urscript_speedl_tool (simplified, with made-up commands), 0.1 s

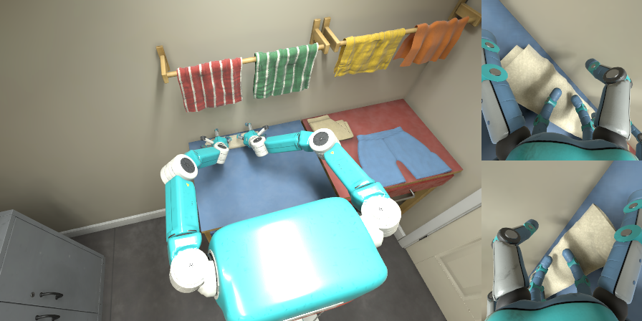R -20 1025 844, -31 55 78, -9 80 -60, 50, tips 0 -52 124, 98 0 107, 0 11 122, -32 0 123. L -152 1026 815, -9 58 81, -24 -80 54, 49, tips 0 53 124, 97 0 107, 0 -9 122, -31 0 123. Base. Camera 1868, -4 83 56, 100 5 0

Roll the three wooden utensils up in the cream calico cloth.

right: speedl(in_tool([-0.008, -0.024, -0.016, 0.00, 0.00, 0.00]), a=5)
right: rq_move(152)
right: set_thumb([0.000, 0.000, 0.000])
right: set_index([0.000, 0.000, 0.000])
right: set_middle([0.000, 0.000, 0.000])
right: set_ring([0.000, 0.000, 0.000])
left: speedl(in_tool([-0.004, 0.018, -0.025, 0.00, 0.00, 0.00]), a=5)
left: rq_move(150)
left: set_thumb([0.000, 0.000, 0.000])
left: set_index([0.000, 0.000, 0.000])
left: set_middle([0.000, 0.000, 0.000])
left: set_ring([0.000, 0.000, 0.000])
set_base([0.000, 0.000, 0.00])
